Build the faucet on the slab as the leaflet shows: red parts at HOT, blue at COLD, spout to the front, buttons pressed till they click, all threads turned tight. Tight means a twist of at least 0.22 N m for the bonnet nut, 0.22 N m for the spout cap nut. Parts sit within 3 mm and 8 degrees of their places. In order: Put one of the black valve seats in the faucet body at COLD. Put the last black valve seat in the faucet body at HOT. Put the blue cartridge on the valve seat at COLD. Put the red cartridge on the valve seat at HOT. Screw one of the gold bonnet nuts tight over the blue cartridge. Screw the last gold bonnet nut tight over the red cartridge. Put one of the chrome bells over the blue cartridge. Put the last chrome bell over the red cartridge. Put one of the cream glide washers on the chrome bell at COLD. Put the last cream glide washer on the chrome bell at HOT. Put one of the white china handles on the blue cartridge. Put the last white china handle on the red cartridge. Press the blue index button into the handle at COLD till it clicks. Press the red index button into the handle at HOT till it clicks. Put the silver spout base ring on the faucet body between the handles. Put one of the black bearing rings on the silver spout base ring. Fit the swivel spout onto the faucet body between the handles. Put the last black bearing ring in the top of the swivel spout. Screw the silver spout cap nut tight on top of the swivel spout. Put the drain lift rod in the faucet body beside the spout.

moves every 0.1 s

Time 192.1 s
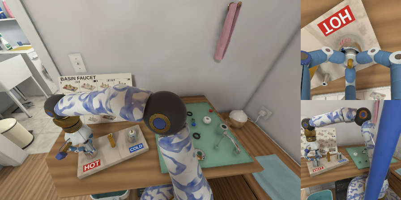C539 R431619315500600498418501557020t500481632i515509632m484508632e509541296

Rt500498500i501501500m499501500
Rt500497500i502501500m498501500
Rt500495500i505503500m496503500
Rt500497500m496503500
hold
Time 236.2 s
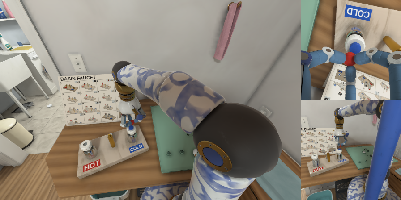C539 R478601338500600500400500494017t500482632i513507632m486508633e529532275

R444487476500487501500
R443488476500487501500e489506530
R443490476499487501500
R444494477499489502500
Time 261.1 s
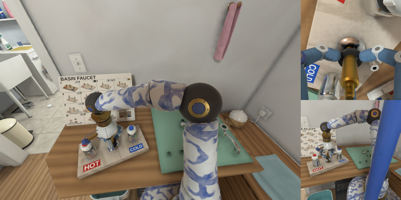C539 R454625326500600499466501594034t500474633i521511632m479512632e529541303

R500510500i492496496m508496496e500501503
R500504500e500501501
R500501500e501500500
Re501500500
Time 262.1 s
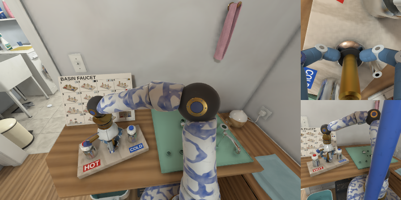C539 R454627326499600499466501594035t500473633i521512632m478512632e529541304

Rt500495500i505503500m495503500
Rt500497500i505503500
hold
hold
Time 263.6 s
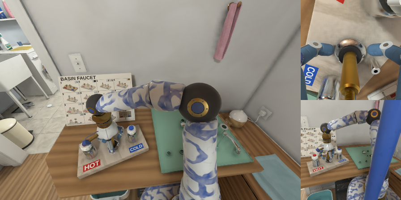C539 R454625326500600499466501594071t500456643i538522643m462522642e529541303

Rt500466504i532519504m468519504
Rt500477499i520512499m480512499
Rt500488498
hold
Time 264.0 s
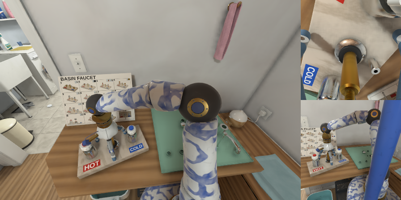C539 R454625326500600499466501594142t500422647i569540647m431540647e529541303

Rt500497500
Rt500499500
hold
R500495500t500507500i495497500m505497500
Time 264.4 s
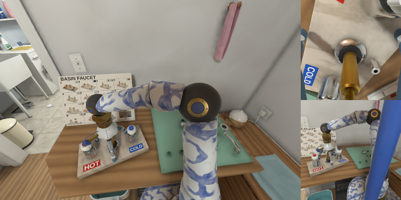C539 R454625326500600499466501594142t500417647i571541647m429541646e529541303

R500486500t500513500i490494500m510494500
R500476500i490494500m510494500
R501468500t500509500i491495500m510494500
R501464500t500506500i491495500m510494500e503495491
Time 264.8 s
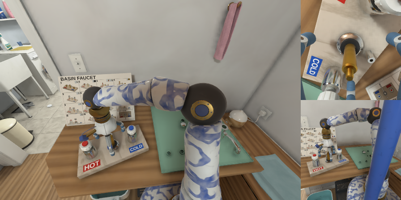C539 R454618326499600499466501594124t500430647i561535647m440535647e530539299

R502463502t500505500i491494500m510494500e503497494
R509466510500499500500t500505500i491494500m510494500e505498496
R519472523500497500500t500506500i491494500m510494500
R530479535500495499500t500507500i490495500m510494500
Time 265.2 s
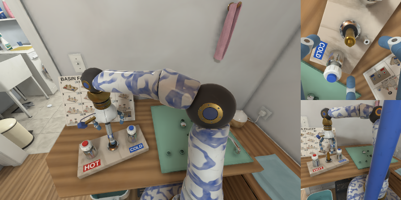C539 R458601331498600499464500593100t500438647i549528647m453527647e533538297

R539488543500495499500t500508500i490495500m510494500
R544495544500494499500t500509500i490495500m510494500e521506510
R546500543500493499500t500509500i490494500m510494500e523507512
R548503541500493499500t500509500i491495500m504497500e523508511
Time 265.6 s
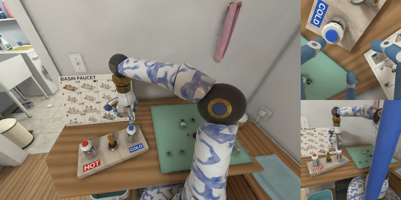C539 R475598349498600499455500589075t500448647i537522647m465520647e542540301

R551505539501493499500t500509500i495497500m504498500e524508509
R552506535501492499500t500512500i497498500e525508507
R554507531500492499500t500502499i496497499m505497499e525508506
R556507527500492499500t500505499i491495498m509495498e526509503
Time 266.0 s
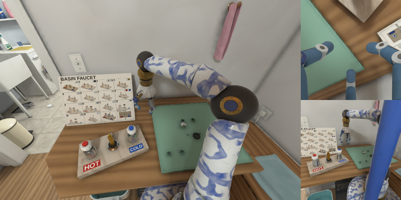C539 R498601365498600499445500583060t500460647i532518647m469518647e553544305

R558507523500492499500t500502500i499500500m501500500e527509500
R560507519501492499500t500507499i497498499m503499499e528508497
R560507514501492499500t500503500i504503501m495503501e528508494
R561507508500491499500t500501500e528508491
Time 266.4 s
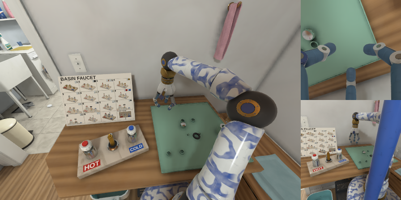C539 R523604374498600500435499576051t500464646i528516646m472516646e565547304

R562507503500491499500e528507488
R562507499500492499500i502501500e528507485
R561507494500492499500e527507482
R561506489500492499500e525507479
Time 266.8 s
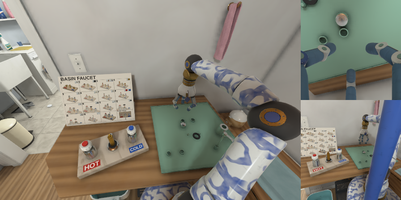C539 R550607374498600500426499567057t500464647i531518647m468519647e578551297

R560506485500493499500e524507477
R558506482499493499500e523508475
R558507478499493499500e522508474
R557507475500493499500e520508471
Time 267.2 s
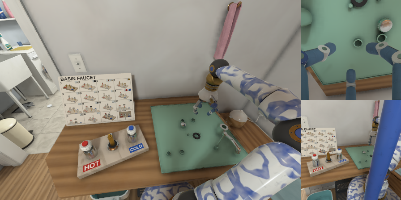C539 R575609366498600500419499558057t500464647i532518647m468519647e588554286

R555507473500494499500e519509471
R550508473499495499500
R542509475499496499500
R531510480499497499500
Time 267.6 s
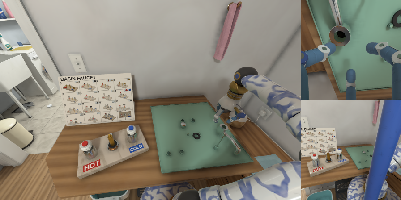C539 R597613356498600500414499551057t500464647i532518647m468519647e596558275

R517510489
R507509496
R502504499500500500500
hold
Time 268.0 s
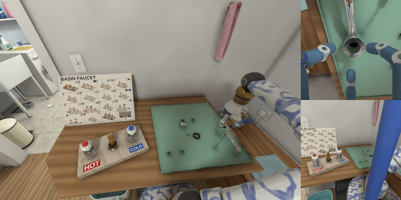C539 R602616353499600500414499550057t500464647i532518647m468519647e598560272

hold
hold
R499495500500497500500
R499490499500493500500
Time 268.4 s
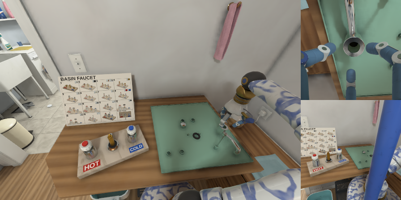C539 R602615352499600500412499547057t500464647i532518647m468519647e597560272

R496491498500490500500
R495497497500488500500e504504497
R496504497500491500500
R498507499
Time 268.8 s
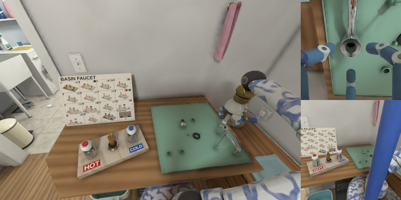C539 R600614351499600500406499535057t500464647i532518647m468519647e598561271

R499505500
R500502500
hold
hold
R501509500
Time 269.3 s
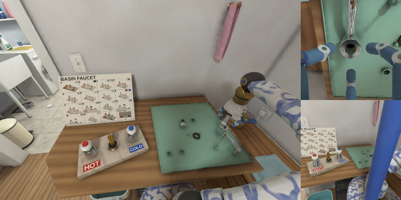C539 R600616351499600500406499535057t500464647i532518647m468519647e599561270

R501518499
R501523499
R500522500
R500518500
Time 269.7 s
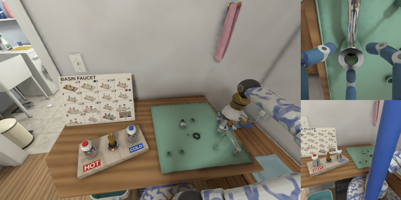C539 R600625351499600500406499535057t500464647i532519647m468519647e601563270

R500512500
hold
hold
Rt500503500i498498500m502498500
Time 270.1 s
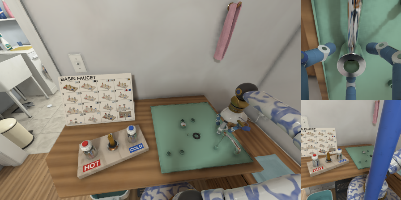C539 R600628351499600500406499535057t500464647i532518647m468518647e601564270

Rt500505500i496497500m504497500
Rt500505500
Rt500505500i496498500m504498500
Rt500505500i496498500m504498500
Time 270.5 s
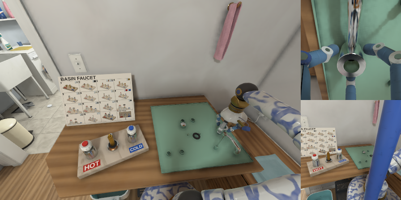C539 R600628351499600500406499535046t500470647i527516647m473516647e601564270

Rt500505500i496498500m504498500
Rt500505500i496498500m504498500
Rt500505500i496498500m504498500
Rt500505500i496498500m501500500
Rt500503499i496498499m504497499
Rt500508496i489493495m512493495
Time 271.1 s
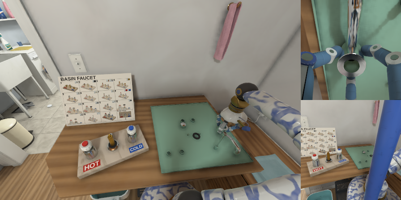C539 R600628351499600500406499535038t500475647i523514647m476514647e601564270

Rt500513494i483490491m518489491
Rt500510496i487492494m514492494
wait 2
R500492500t500510496
R500483500e498498500
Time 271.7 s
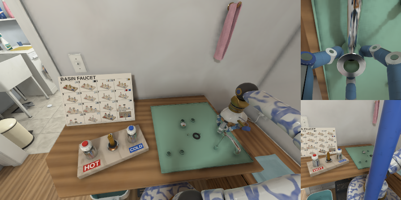C539 R600627351499600500406499535035t500476646i523513646m477513646e601564270

R499476500t500511496i486492494
R499474500t500513495i484491493m515491493
R496468500499499500500t500514494i482490491m517490492
R491462499t500515493i481490490m518489491
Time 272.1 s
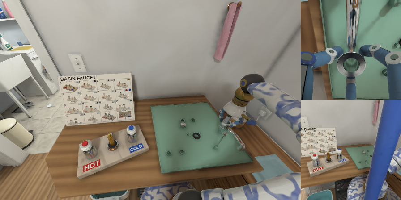C539 R600615351498600500406498534035t500476646i523513646m478513646e598561270

R476460497499498499500m517489492
R460461494498497499500i481490491e482481501
R447469492498497499500e481482500
R441480491498497500500
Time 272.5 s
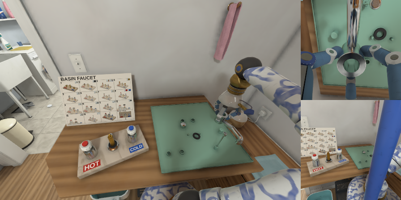C539 R585600349500600499405501531035t500476646i522513646m478513646e591553270

R436489490497497500500
R436494491497496500500
R435497491497496500500
R435497490497496500500
